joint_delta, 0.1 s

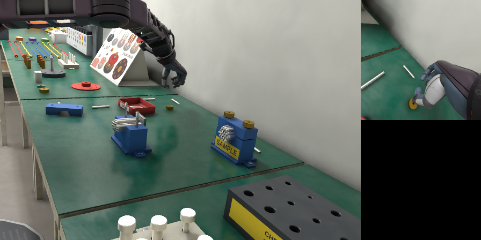R joints 104 37 -119 80 80 -42 48, 637 -162 65, -1 5 -100, 100 10 -1, 9, tips 14 24 90, 15 55 92, 6 37 62, -8 34 55, -18 32 50. Torso joints 553. Base. Camera 33 -1016 312, 58 75 -32, 81 -58 11

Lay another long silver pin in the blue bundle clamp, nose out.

R464424506371506489569501t500500500i500500500m500500500r500500500l500500499 B500500500
